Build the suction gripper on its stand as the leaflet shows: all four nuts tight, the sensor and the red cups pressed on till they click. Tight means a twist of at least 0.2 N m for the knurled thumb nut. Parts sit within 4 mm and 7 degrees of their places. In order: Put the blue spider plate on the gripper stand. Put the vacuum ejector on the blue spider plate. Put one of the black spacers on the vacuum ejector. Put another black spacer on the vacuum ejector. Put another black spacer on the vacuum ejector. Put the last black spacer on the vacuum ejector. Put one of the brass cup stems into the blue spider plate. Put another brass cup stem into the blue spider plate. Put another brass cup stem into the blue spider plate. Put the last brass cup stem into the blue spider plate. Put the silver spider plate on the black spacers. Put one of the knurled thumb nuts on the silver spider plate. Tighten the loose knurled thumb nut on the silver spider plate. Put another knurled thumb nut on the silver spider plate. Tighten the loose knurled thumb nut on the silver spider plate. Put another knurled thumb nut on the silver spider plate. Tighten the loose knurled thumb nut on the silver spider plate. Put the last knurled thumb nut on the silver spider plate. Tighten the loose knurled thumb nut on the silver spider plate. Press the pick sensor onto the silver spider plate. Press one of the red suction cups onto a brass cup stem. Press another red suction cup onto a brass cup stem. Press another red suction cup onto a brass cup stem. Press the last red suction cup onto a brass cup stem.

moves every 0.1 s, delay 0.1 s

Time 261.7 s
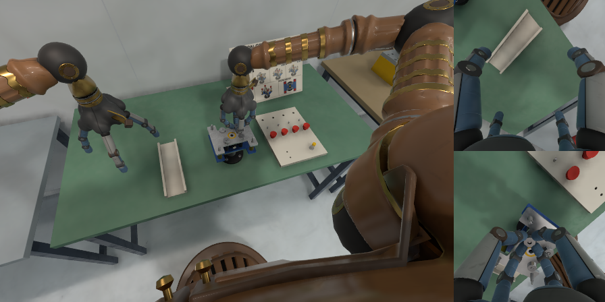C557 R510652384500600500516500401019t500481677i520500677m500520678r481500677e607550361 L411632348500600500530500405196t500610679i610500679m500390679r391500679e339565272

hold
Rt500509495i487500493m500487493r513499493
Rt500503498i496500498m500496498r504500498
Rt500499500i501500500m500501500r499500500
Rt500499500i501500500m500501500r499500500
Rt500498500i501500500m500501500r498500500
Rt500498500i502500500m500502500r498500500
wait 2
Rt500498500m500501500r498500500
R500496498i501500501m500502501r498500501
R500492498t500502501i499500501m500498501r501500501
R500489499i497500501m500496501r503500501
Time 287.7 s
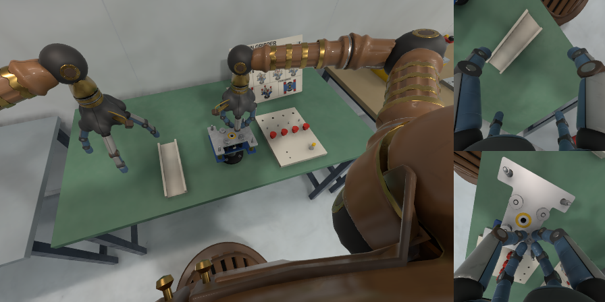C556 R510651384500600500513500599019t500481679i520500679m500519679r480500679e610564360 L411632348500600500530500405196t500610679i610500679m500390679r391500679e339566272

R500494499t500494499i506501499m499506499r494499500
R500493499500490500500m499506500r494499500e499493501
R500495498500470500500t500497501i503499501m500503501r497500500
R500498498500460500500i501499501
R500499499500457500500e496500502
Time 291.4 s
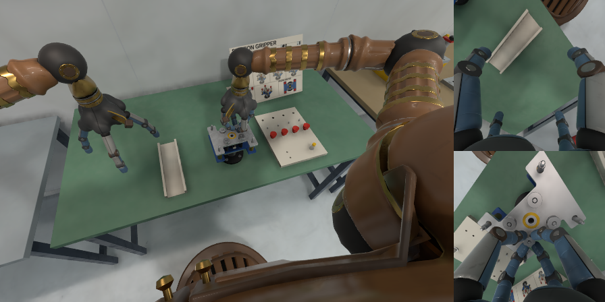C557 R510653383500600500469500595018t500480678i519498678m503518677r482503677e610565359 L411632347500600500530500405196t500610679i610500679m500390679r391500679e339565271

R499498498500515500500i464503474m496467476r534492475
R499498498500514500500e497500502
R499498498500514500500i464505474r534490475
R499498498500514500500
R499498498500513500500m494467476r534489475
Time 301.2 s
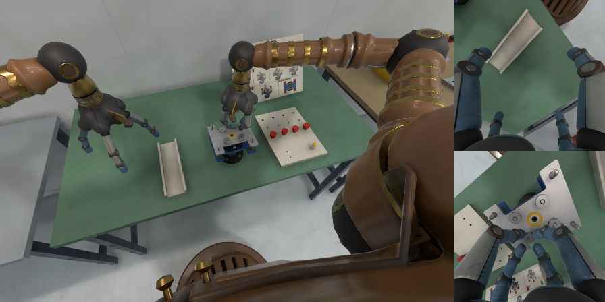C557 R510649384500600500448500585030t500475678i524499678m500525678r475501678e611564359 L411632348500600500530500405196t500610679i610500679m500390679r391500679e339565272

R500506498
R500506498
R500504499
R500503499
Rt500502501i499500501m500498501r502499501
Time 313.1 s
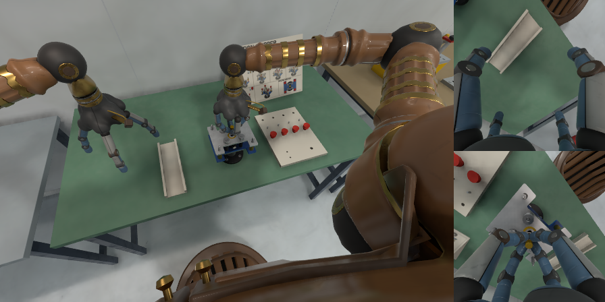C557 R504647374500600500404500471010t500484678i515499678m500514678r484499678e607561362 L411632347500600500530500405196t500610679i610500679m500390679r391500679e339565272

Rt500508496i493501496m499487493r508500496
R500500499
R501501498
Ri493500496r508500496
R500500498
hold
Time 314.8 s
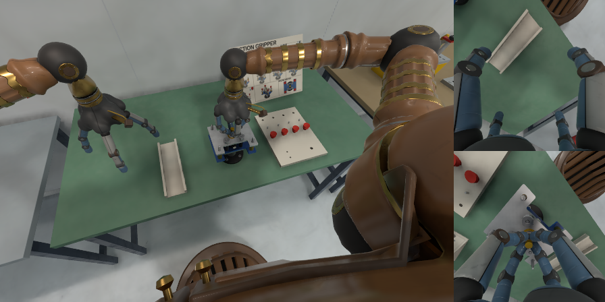C557 R505649374500600500404500471011t500484679i515499678m500515679r484499678e607563361 L411632348500600500530500405196t500610679i610500679m500390679r391500679e339565272

hold
Rt500508496i494500498m499488493r506500497
Rt500510495i491500496m500485491r509500495
Rt500511494i490500495m500484490r511500494
Rt500512493i489500493m500482489r512500493
R500502499t500508496i494500497m499488493r507500497
R500504499i495500497r506500497
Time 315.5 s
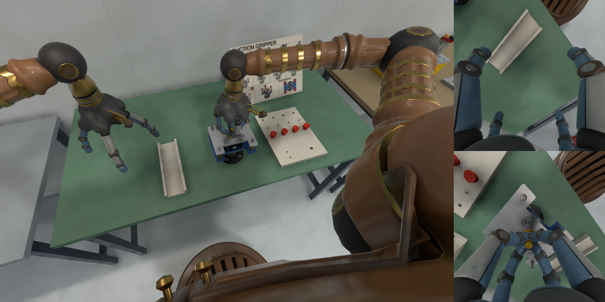C557 R505650374500600500404500471010t500484678i515499678m500514678r484499678e607563362 L411632348500600500530500405196t500610679i610500679m500390679r391500679e339565272

R500505499t500509495i494500497m499486492r508500496
R500507499t500510494i492500496m499485491r509500495
R500509499t500511494i490500495m499483490r511500494
R501511499t500512494i485501491m500483490r516501491
R501512499t500513493i482501490m500481489r518502490
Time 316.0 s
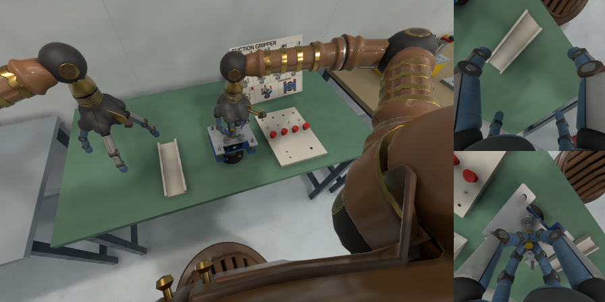C556 R504651375500600500404500470010t500484678i515499677m500514678r485498677e607564362 L411632348500600500530500405196t500610679i610500679m500390679r391500679e339566272

R501513499t500514492i482501489m500480488r518502489
Ri482501489
Rm500479488r519501489
Rt500515491i480501488m500478487r520501488
Rt500516491m500477486r521501488
R501511499i479501487
R501505499r521501487
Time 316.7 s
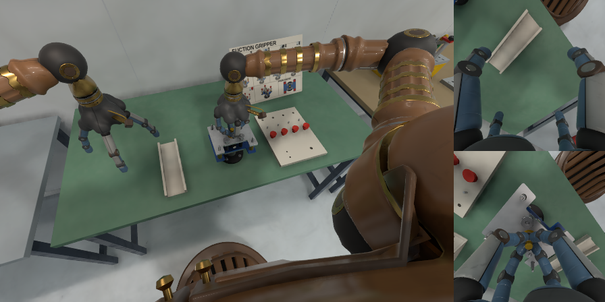C556 R504651375500600501404500471009t500485678i514499677m500514677r485499677e607565363 L411632348500600500530500405196t500610679i610500679m500390679r391500679e339566273

R501499499499499500500t500512494i484501491m500482490r516501491
R501498499500498500500t500504498i494500497m500494497r506500497
R501499499500497500500t500500499i500500499m500500499r500500499
Rt500499499i501500499m500501499r499500499
R500497499t500501499i499500499m500498499r501500499
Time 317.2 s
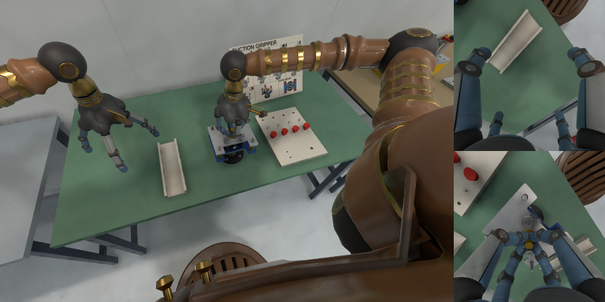C557 R505650374500600500405500468013t500483678i516499677m500516678r483499677e607564362 L411631348500600500530500405196t500610679i610500679m500390679r391500679e339565272

R500489499t500501500m500499500r501500500e498492501
R500478499t500497500i502500500m500502500r498500500e500485500
R502466499t500489500i511500500m500511499r489501500e500482499
R505460500500499500500t500487500i514500501m500514500r487501501e502479497
R512465504500496500500t500491501i511500502m500511501r491501502
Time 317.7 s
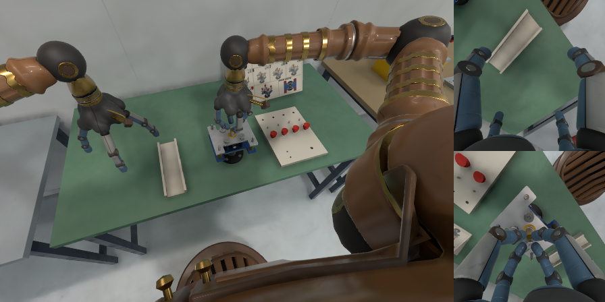C557 R505639374500600500405500467026t500476678i522499677m500522677r477499677e608559361 L411632347500600500530500405196t500610679i610500679m500390679r391500679e339566272

R521476507500493500500
R527490511500489500500r499500501
R530503512500485500500i500501500r499500500
R534514513499484499500e523510485
R537520514500484499500e523509483
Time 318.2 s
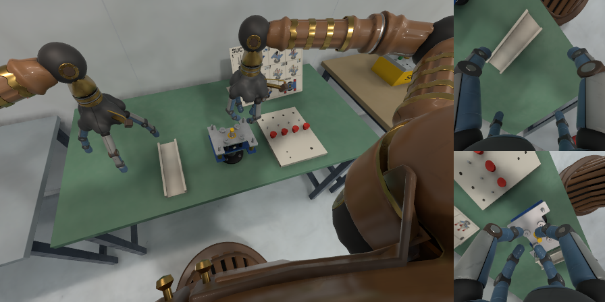C557 R518632380500600500414500449040t500470679i530500679m500529679r471500679e618554354 L411632348500600500530500405196t500610679i610500679m500390679r391500679e339565272

R539522515501484500500e523511481
R539522515500484500500
R539522515500484499500
R538523514501484499500
R536524513501483500500e515512485
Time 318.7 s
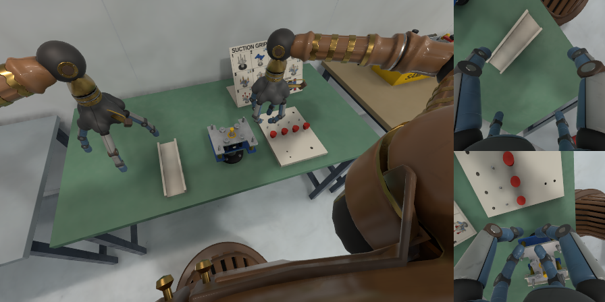C557 R540644389500600499434499425040t500470679i530500679m500529679r470500679e631560343 L411631348500600500530500405196t500610679i610500679m500390679r391500679e339565272

R532525513501484500500e513510486
R526529510501488499500e507513492
R519533507501492499500e504517495
R511534504e501519498
R505534501501499500500e497521501
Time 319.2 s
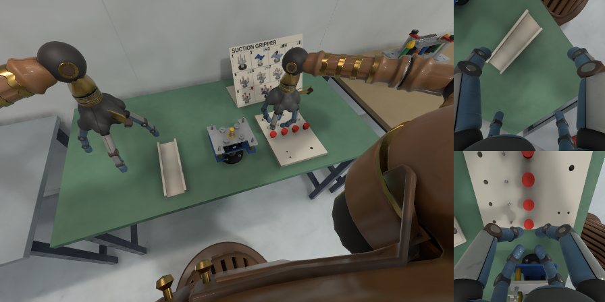C557 R555662395500600500453500412040t500470679i530500679m500529679r470500679e638569336 L410632348500600500530500405196t500610679i610500679m500390679r391500679e339566272

R501528499e496519502
R500519499e496511503
R499509498e497506503
R499501498
hold
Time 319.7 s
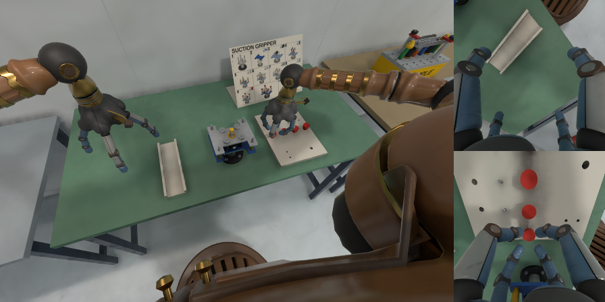C557 R555673395500600500454500411040t500470679i530500679m500530679r470500679e637576335 L411632348500600500530500405196t500610679i610500679m500390679r391500679e339565272

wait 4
R499499499
hold
hold
R499506499
R499514499
R499516499
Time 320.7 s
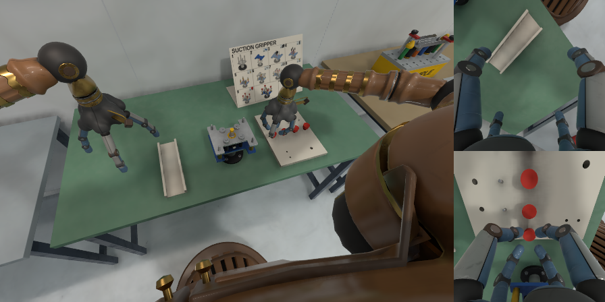C557 R555674396500600500454500411040t500470679i530500679m500530679r470500679e637577336 L411632348500600500530500405196t500610679i610500679m500390679r391500679e339565272

R499513499t500504499i498500500m500498500r502500500
R500509499t500509499i492500500m500492500r508500500
R500505499t500512500i489500500m500488500r512500500
Rt500506498i491500496m500491496r509500496
Rt500514491i479500487m500478487r521500487
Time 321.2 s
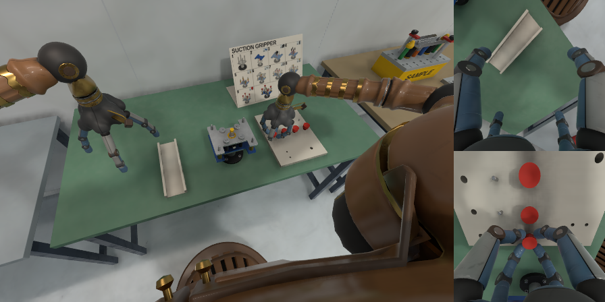C557 R555681396500600500454500411027t500477679i524500679m500524679r476500679e636581336 L411632348500600500530500405196t500610679i610500679m500390679r391500679e339565272

Rt500523484i466500476m500466476r533500477
Rt500524484i465500476m500465476r534501476
Rm500467477r532501478
Rt500521487i468499478
hold
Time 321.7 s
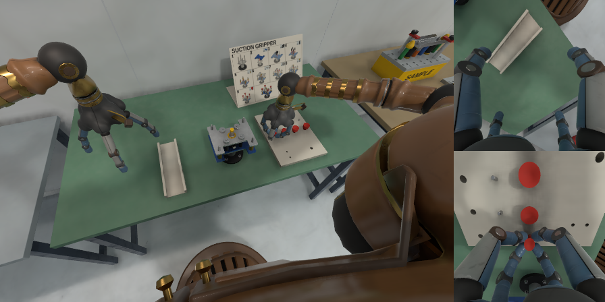C557 R555681396500600500454500411017t500482676i519501676m500519676r482499676e636581336 L411632348500600500530500405196t500610679i610500679m500390679r391500679e339565272

R500497499r530502479
R500488498
R499477498
R497465498e499481504
R494457498e498474506
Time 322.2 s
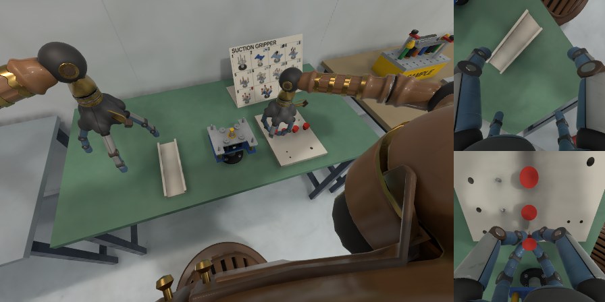C557 R555674395500600500454500411020t500481676i520500677m499520676r480499676e637579335 L411632348500600500530500405196t500610679i610500679m500390679r391500679e339565272

R487454497
R478456496
R469460494
R463466492e479484523
R458472491499500500500t500523485i467499477m502466477e474485526
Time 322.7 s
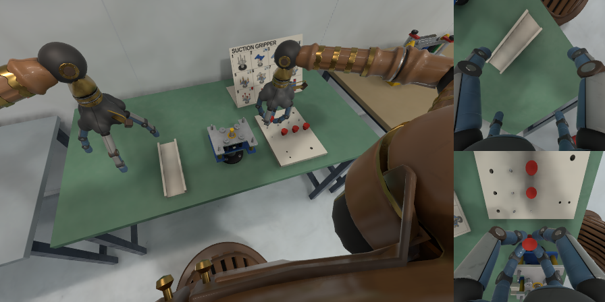C557 R544651394500600501454501411022t500480677i521500677m499522677r479499677e634566340 L411632348500600500530500405196t500610679i610500679m500390679r391500679e339565272

R456475491e471488527
R455477491e469491527
R454477491e468492526
R455476491e466490525
R455477490e464491524
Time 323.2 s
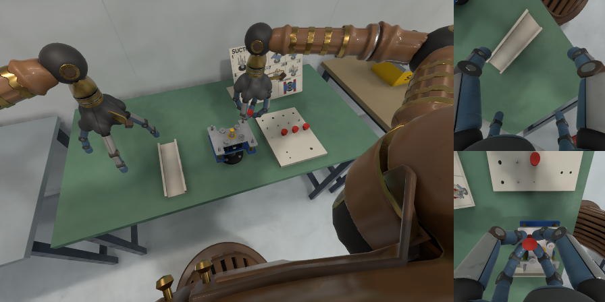C557 R519638389500600500453500412023t500480677i521500677m500522677r479499677e619559353 L411632348500600500530500405196t500610679i610500679m500390679r391500679e339565272

R455477491e462491523
R455477491e462489521
R455479491e459491520
R456483491e459493518
R462499492e465501515
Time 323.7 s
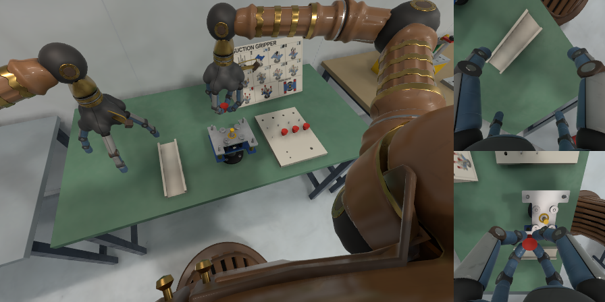C557 R494626385500600500453500412023t500480677i521500677m500522677r479499677e599552365 L411632347500600500530500405196t500610679i610500679m500390679r391500679e339565272

R470517493e472511512
R484531496e483519508
R495535498e494521504
R501530499i466499476m502465475r532503478
R502521499
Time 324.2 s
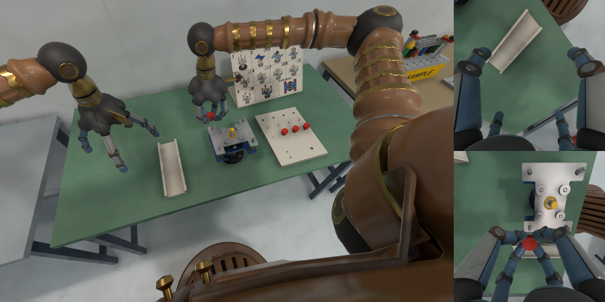C557 R484638382501600500454500411023t500480677i521500677m500522677r479499677e587557370 L411631347500600500530500405196t500610679i610500679m500390679r391500679e339565272

R501510498
hold
hold
hold
hold
hold
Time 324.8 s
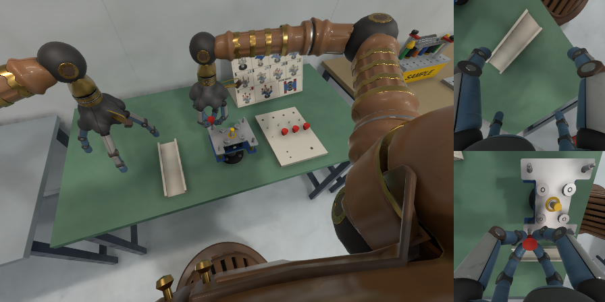C557 R484642382500600500454500411023t500480677i522500677m500522677r479500677e587560370 L411631347500600500530500405196t500610679i610500679m500390679r391500679e339565272

hold
R502499499
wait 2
R500500499
hold
Rr531503479
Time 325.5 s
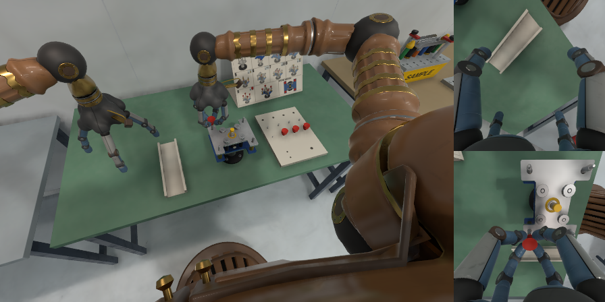C557 R484643382500600500454500411023t500480677i522500677m500522677r479500677e587560370 L411631347500600500530500405196t500610679i610500679m500390679r391500679e339565272

R501500500
R501501500
R501503499
R500504499
R500504499
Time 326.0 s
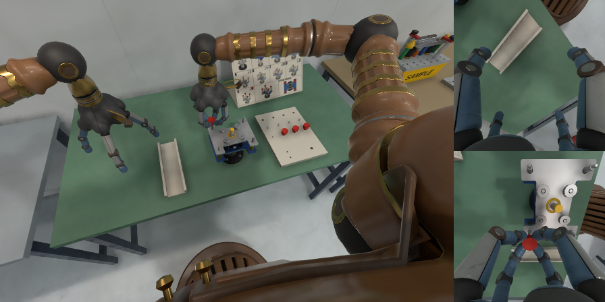C557 R484644383500600500454500411023t500480677i522500677m500522677r479500677e587561370 L411631347500600500530500405196t500610679i610500679m500390679r391500679e339565272

R500503499
R500503499
R501502499
R501501499
hold
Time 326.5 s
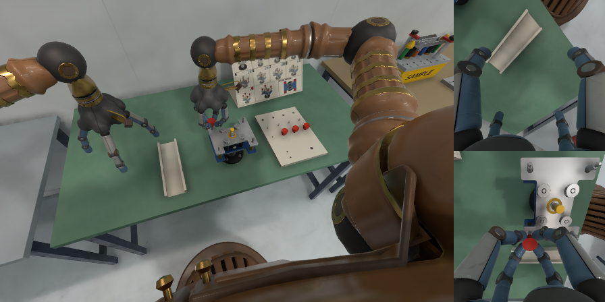C557 R484645383500600500454500411023t500480677i521500677m500522677r479500677e587562371 L411631347500600500530500405196t500610679i610500679m500390679r391500679e339565272

hold
R500504499
R500506499
R501508499
R501510499
R500511499t500522485i466500476m500465476r533500476
R500513499
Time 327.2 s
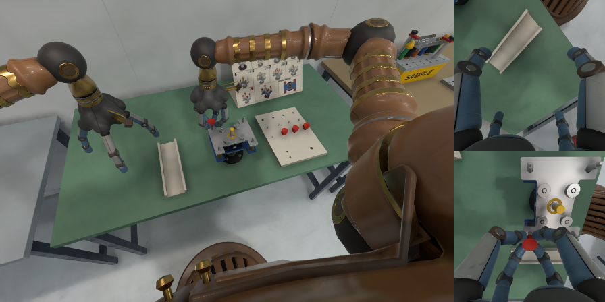C556 R484646383500600500454500411023t500480677i521500677m500522677r479500677e587563371 L411631348500600500530500405196t500610679i610500679m500390679r391500679e339565272

hold
hold
R501506499
R501501499t500517490i473500484m500473484r526501484e500499500
R501500499500498500500t500506497i490500495m500490495r510500495e499499501
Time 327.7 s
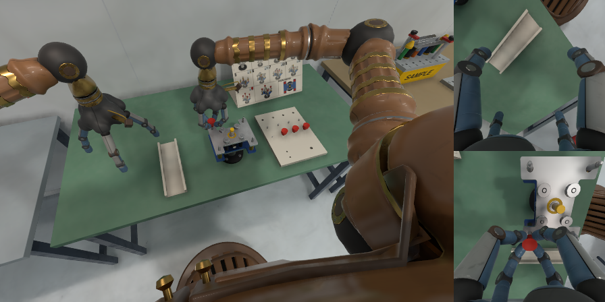C556 R484646383500600500454500411023t500480676i521500676m500522677r479499676e586563371 L411632348500600500530500405196t500610679i610500679m500390679r391500679e339565273

R501501499500497500500t500499500i500500499m501500500r501500500e498500501 Le500498501
R501501498500498500500i501500500m500501500r499500500
Rt500499500i501500500m500501500
Rt500498499i501500499m500501499r499500499
R500499499
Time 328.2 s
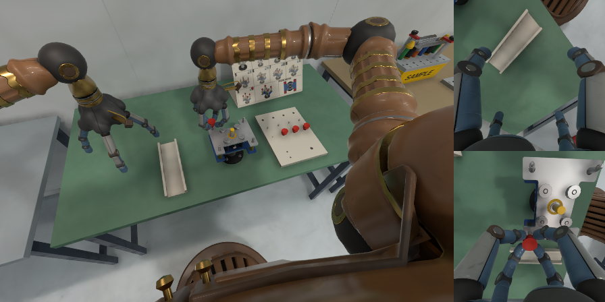C557 R484646383501600500456500410028t500477677i524500677m499524677r477499677e587562371 L411632348500600500530500405196t500610679i610500679m500390679r391500679e339565272

R500488499r499501499
R501475499
R505463500e503480498
R512458501t500499501i501500501m500502501r498500501e511478495
R527467504t500497502i503500502m500503502r496500502e523483490
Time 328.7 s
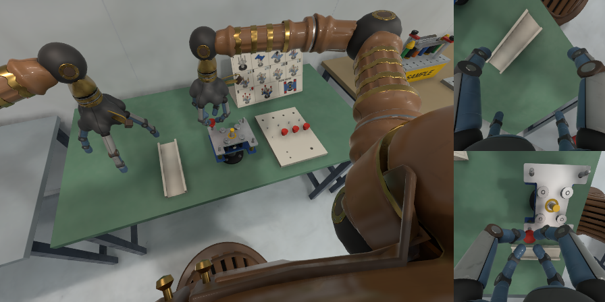C557 R485637383500600500456500410030t500476676i525500676m500525676r476500676e588557370 L411632347500600500530500405196t500610679i610500679m500390679r391500679e339565271

R542482507t500496502i504500502m500504502r496500502e535492485
R549498509500501500500i503500502r497500502e540502482
R551511509t500498501i502500501r498500501e541508480
R551517510t500498501e539511479
R550517509i501500500e534510479
